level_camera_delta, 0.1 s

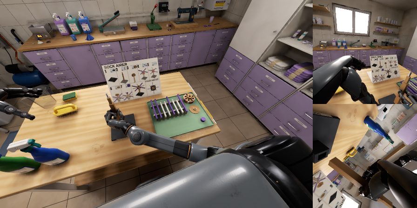R -234 516 353, -29 0 96, -96 0 -29, 16, tips 17 31 123, 25 64 125, 6 64 124, -14 43 57. L -480 337 269, 63 72 30, 27 16 -95, 96, tips 17 13 122, 29 -106 123, 6 -107 125, -18 -107 121. Base. Head -20 52. Camera 716, 0 78 62, 100 0 0

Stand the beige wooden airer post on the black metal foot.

R503505500500499499485t503524491i499487496m500488495r500499501 L500500500 B500500500
